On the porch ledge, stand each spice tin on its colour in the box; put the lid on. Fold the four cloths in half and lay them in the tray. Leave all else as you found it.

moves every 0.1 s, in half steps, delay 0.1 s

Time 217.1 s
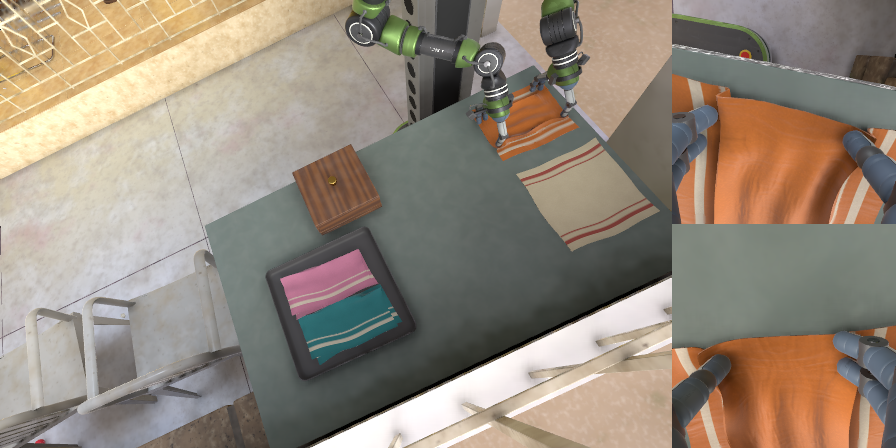C564 R567765433500600501465499594081t500449645i512546646m488549646e484693484 L614766453500600501548501412111t500561645i512432645m488435645e617692551

Rt500527497i500479498m500479499 Li500512502m500507501
Rt500521496i500480497m500483498 L501502498t500490502i500514505m500507501
Rt500511498i500484498m500488498 L501504498t500477503i500519506m500514502
R501504498t500490503i500506502m500503501 Lt500468502i500521504m500521502
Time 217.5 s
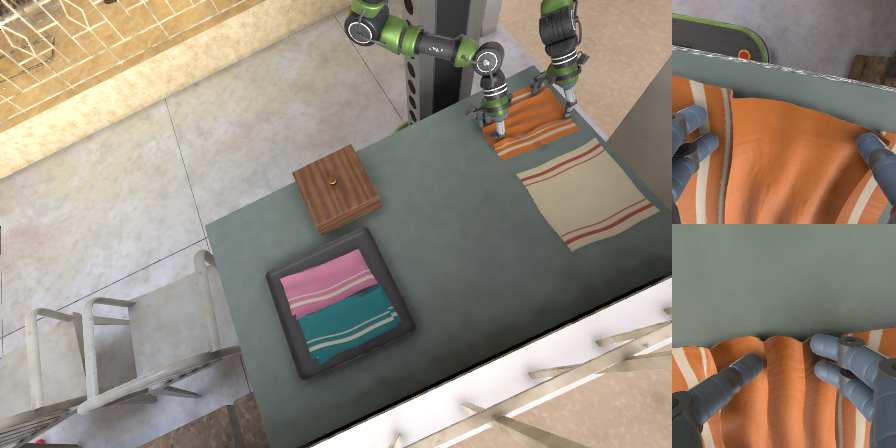C564 R567766434500600501465500594034t500477642i512526645m488529645e483693484 L614766454500600500548500412108t500563645i512435646m488441646e617691552

Rt500479504i500519503m500517502 Lt500473500i500520503m500522501
R500504500i500521502m500520502 Lt500479499i500519501m500518500
Rt500485501i500520501m500520501 Lt500488498i500517499m500514499
Rt500491499i500518500m500516500 L502506501m500510499
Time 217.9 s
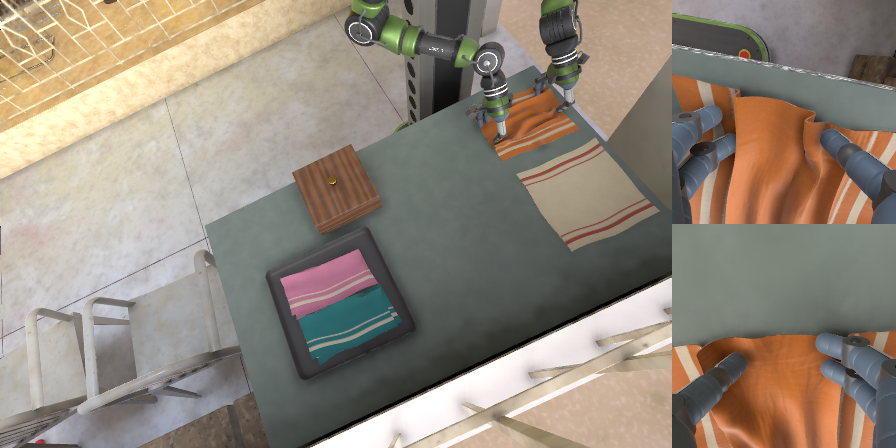C564 R567765433501600500465500594058t500461646i512535646m488538647e483693484 L614765453500600501548501412067t500536645i512445648m488459647e617691552

Rt500491499i500515500 L502504499t500497499i500514499m500508499
R498506501t500491499i500513499m500513499 Lt500499500m500507499
Rt500494500i500510500 Lm500506500
Rt500501500 Lt500501501
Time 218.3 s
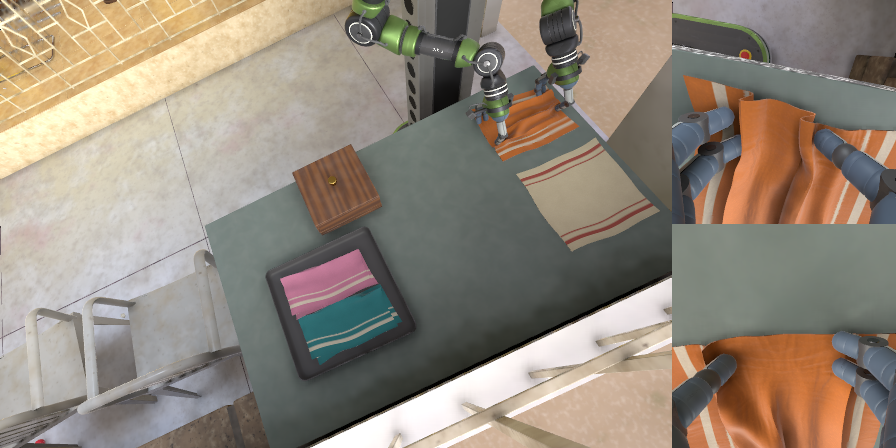C564 R567766433501600501465500594076t500453645i512546646m488546646e484693484 L614766454500600501548501412056t500532644i512454647m488465646e617692552

R497504503i500505500m500506500 Lm500502500
Rt500503501i500504501m500504501 Li500506500
Ri500502501m500502501 Lt500501500
Rt500503501i500501501m500500501 Li500505500
Rt500503500m500499500
R497504503t500499500i500504500m500503500 Lt500501500m500501500
R498496501t500498500m500503500 L500494500t500502500i500506500
R498484501 L500482500t500503500i500507500m500499500
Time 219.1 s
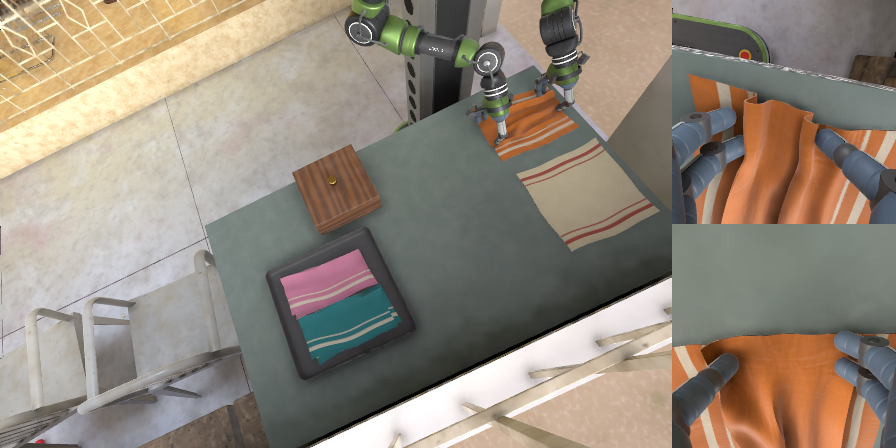C564 R567765433501600500465500594075t500455646i512547647m488548647e483693484 L614766454500600501548501412056t500534645i512455646m488466646e617691552

R498468501t500498500m500502500 L500466500t500503500i500507500m500498500
R500452500t500501500i500501500 L500450500
R504440495t500508499i500493500m500494500 L504440495498500499500
R507436483499500502500t500517498i500486500m500487500 L507436483
